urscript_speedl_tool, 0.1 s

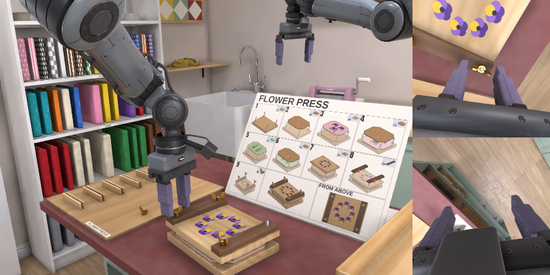R 291 87 1292, -1 99 16, 97 -3 24, 94. L -80 343 736, 0 100 1, -62 1 -79, 42. Base. Camera 1286, -1 26 97, 100 4 0

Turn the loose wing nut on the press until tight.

speedl(in_tool([0.000, 0.000, 0.000, 0.00, 0.00, 0.00]), a=5) # right
rq_move(0) # right
speedl(in_tool([0.000, 0.000, 0.000, 0.00, -0.03, -2.08]), a=5) # left
rq_move(232) # left
set_base([0.000, 0.000, 0.00])
